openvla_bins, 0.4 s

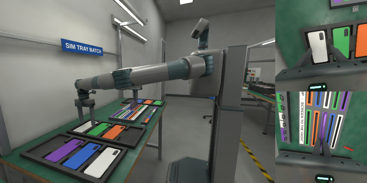R -21 97 1199, 2 98 19, -93 -5 36, 8. L -337 210 826, 6 98 18, 93 1 -37, 84. Base. Camera 1193, -2 -98 -19

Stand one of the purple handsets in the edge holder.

128 128 128 128 128 128 38 129 131 128 128 128 128 166 128 128 128
